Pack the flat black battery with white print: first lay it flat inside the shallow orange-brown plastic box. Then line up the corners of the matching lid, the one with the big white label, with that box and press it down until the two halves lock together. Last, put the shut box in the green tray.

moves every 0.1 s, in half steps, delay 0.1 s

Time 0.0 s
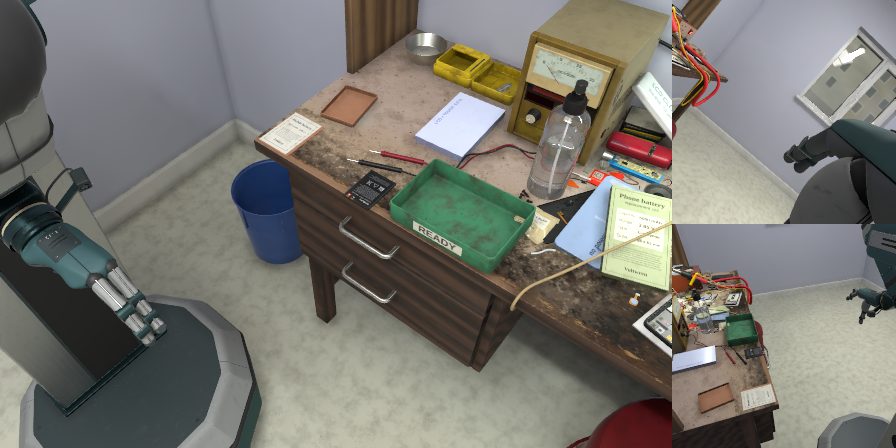C549 R433639336538588472566453442096t515488623i521606624m504606625e439542325

hold
Rm500498500
Ri498500500m500481499
Ri496500500m500456485
Ri495500500m501445462
Rm502460457
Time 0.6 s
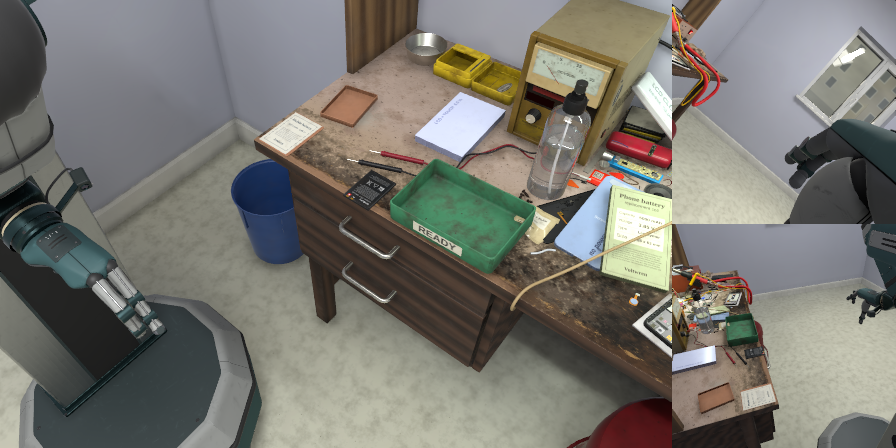C549 R433639336538588472566453442091t515488623i519605624m504583622e439542325

Ri498500500m502483469
Rm501496487
Rm500499494
Rt500501500i500499500m500500496
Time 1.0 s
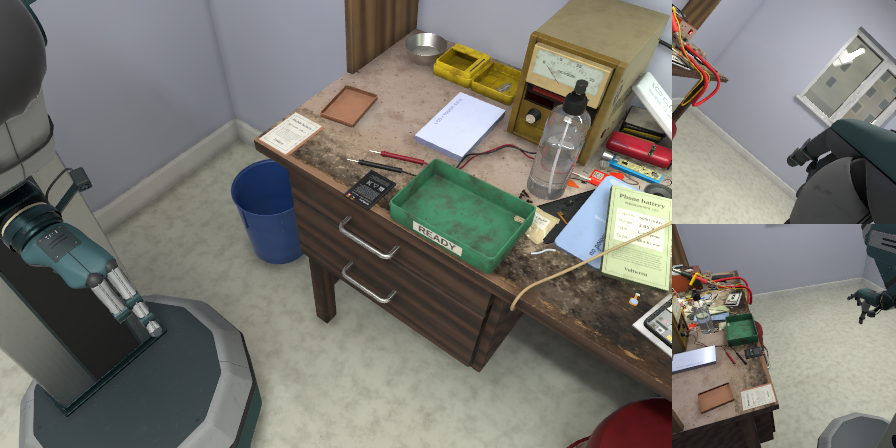C549 R433639336538588472566453442072t515488623i516605624m506544578e439542325

R506502513503494500500t500503501i500497501
R516504533504486502500t500509502i500492502m500499497
R529506559507476502500t500501500i499500500m500500499
R539510579511468504500i500502499
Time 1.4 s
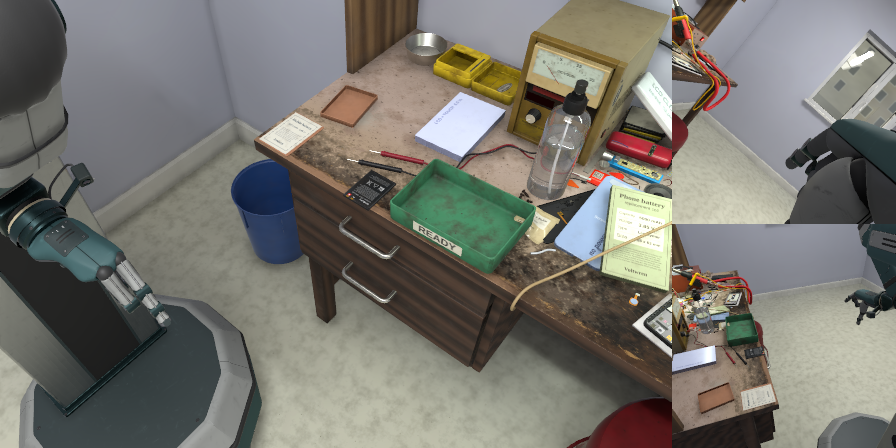C549 R435639341539589476570454445063t515493625i516600625m506543574e442542328

R544512593512462506500t500496499i500504499
R548512597512460506500
R549512599512460506500
R551512601512462508500
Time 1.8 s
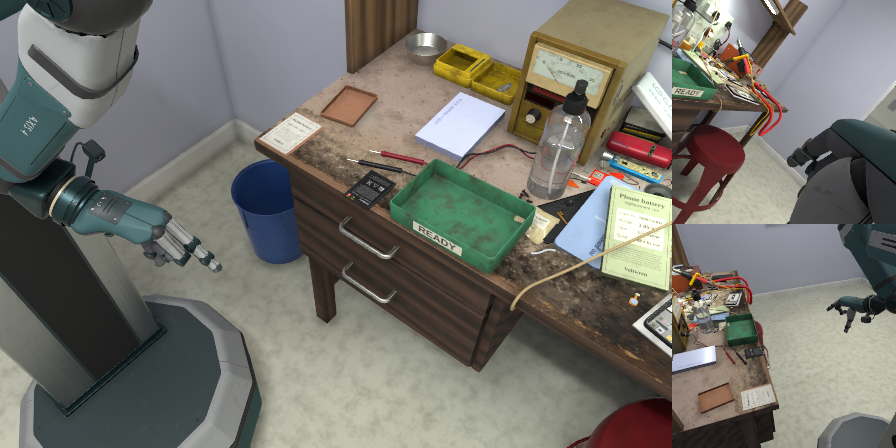C549 R444642361540592495584461463069t515490623i515604624m506544574e454540349

R551512601512464508500
R551510601512468508500
R551510601512470511500
R552512602512472511500
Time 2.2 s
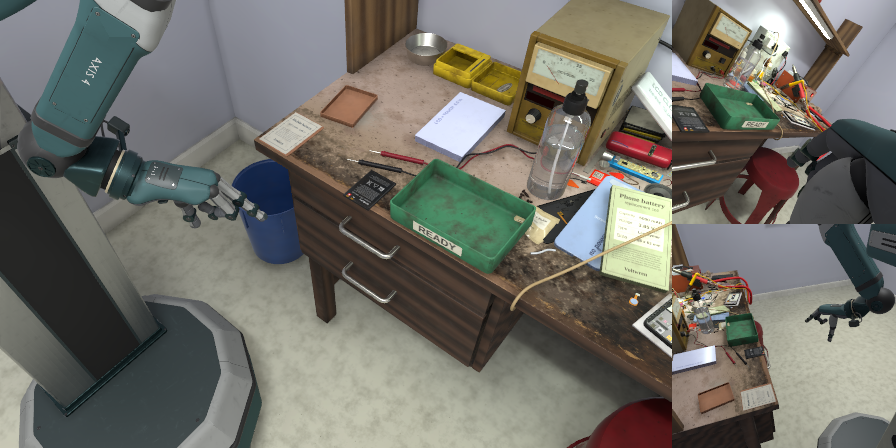C549 R454645382533594511593469482069t515490624i515604624m506544574e460533373

R550512603510476510500
R550512603510478510500
R550510603509480511500
R549510602509484511500
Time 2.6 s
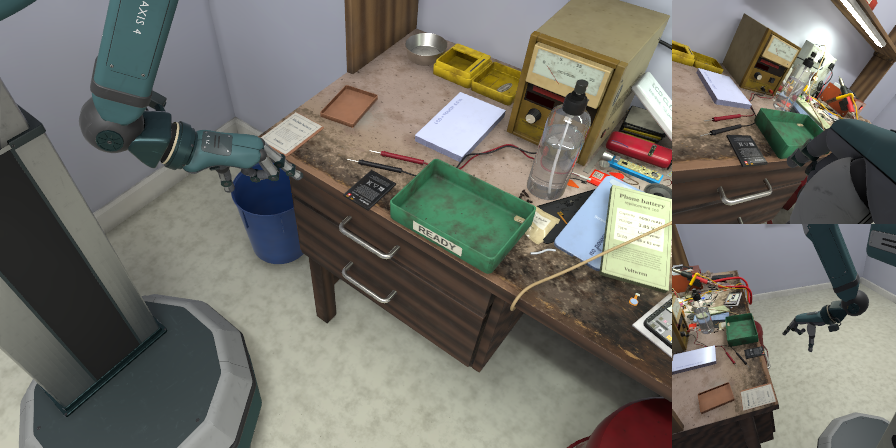C549 R465648403523594523597477497069t515490624i515604624m506544574e459525394

R549510602509486511500
R550512603507488512500
R549512602509490514500
R549510602509492511500
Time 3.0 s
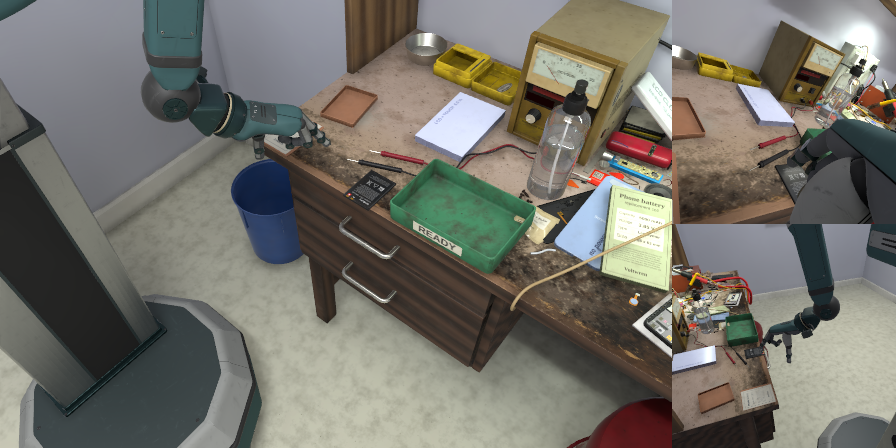C549 R475651425512595530599485506069t515490624i515604624m506544574e455519408

R549510602509494511500
R549512602507496512500
R549512602507498512500
R549512602507500512500
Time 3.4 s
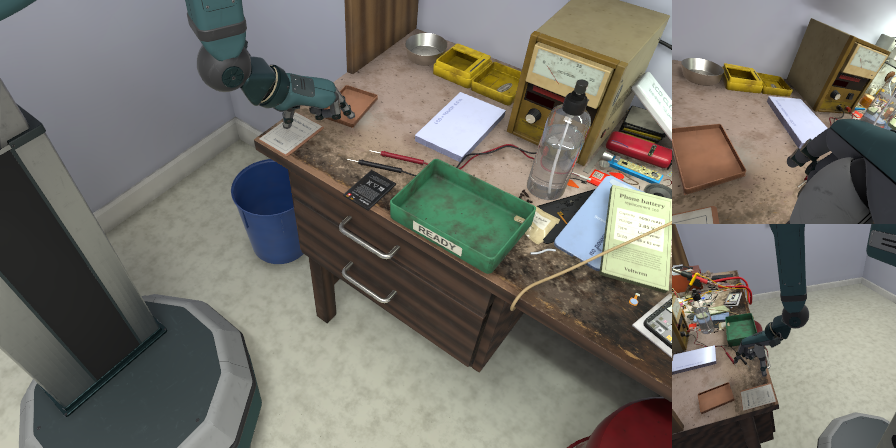C549 R486653447503593536599494509069t515490624i515604624m506544574e450519417

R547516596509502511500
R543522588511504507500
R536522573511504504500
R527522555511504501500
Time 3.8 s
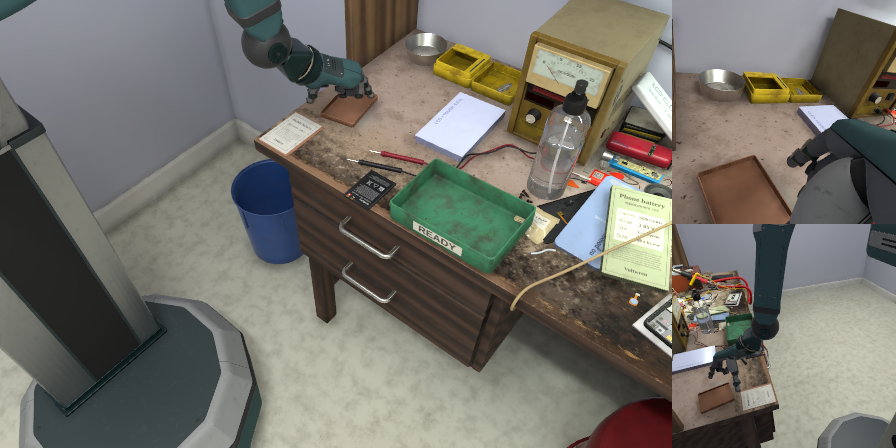C549 R495657467497591542600500507069t515490624i515604624m506544574e447525424

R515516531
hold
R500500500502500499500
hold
